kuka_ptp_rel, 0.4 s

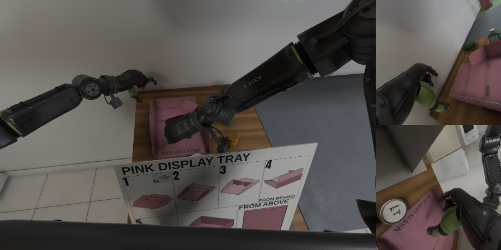R joints 110 10 -139 111 -8 -2 72, 383 54 62, 35 14 -92, -39 92 -1, 53, tips 15 0 124, 15 93 126, 6 44 74, -10 40 66, -22 39 60. L joints 55 55 -69 94 85 -22 -16, 575 183 97, 31 -29 -90, -67 60 -43, 54, tips 15 0 124, 15 -94 125, 6 -43 74, -10 -40 66, -22 -40 59. Torso joints 458. Base. Head 2 56. Camera 95 5 575, 56 2 -83, 3 -100 0

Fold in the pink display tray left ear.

R: PTP_REL {A1 -7.88, A2 -1.07, A3 -1.38, A4 -1.97, A5 -5.05, A6 -4.65, A7 0.18}
R: GRIP(53.1)
L: PTP_REL {A1 -0.20, A2 0.00, A3 0.02, A4 -0.14, A5 0.35, A6 0.18, A7 -0.47}
SET_torso({t1 1.4})
